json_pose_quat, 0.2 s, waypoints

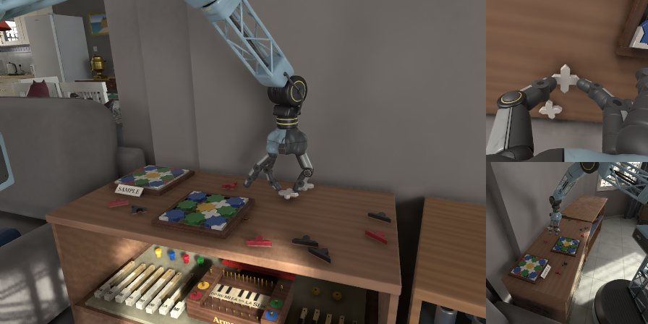R 643 -571 47, 0 -1 -100, 29 96 0, 34, tips 0 -30 176, 30 115 164, 0 27 178, -30 115 164. Base. Camera -278 -477 422, 95 4 -31, 3 -100 -4
{"arm": {"position": [0.643, -0.571, 0.047], "rotation": [0.002, 0.145, 0.989, -0.002], "gripper": 0.034, "thumb": [0.000, -0.030, 0.176], "index": [0.030, 0.115, 0.164], "middle": [0.000, 0.027, 0.178], "ring": [-0.030, 0.115, 0.164]}, "base": [0.000, 0.000, 0.000]}

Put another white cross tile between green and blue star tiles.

{"arm": {"position": [0.639, -0.547, 0.067], "gripper": 0.019, "thumb": [0.000, -0.020, 0.173], "index": [0.030, 0.107, 0.169], "middle": [0.000, 0.012, 0.174], "ring": [-0.030, 0.107, 0.169]}, "base": [0.001, 0.000, 0.000]}
